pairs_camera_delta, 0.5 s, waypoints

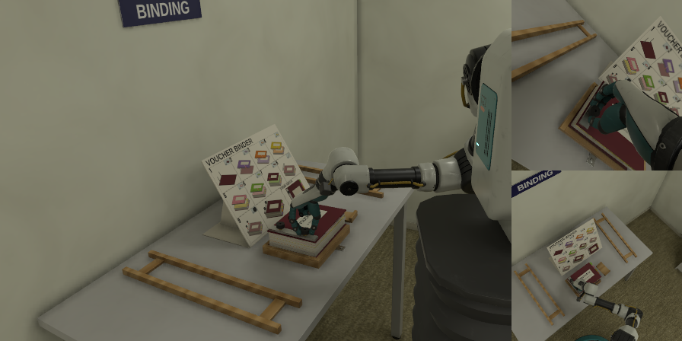R 139 164 1215, 9 93 35, -91 -7 42, 18, tips 15 31 124, 24 64 125, 6 63 125, -10 41 58, -21 40 53. Base. Camera 696, -9 -93 -36

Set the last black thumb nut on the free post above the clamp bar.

position x=-1 y=+1 z=-2 rotation rx=+5.9 ry=+59.4 rz=+22.6 grip=-14 thumb thumb_x=+1 thumb_y=+2 thumb_z=-1 index index_x=-1 index_y=-3 index_z=-1 middle middle_x=+0 middle_y=-3 middle_z=-1 ring ring_x=+0 ring_y=+0 ring_z=+2 little little_x=+0 little_y=+0 little_z=+2 | base forward=+0 left=+1 turn_left=+0.0
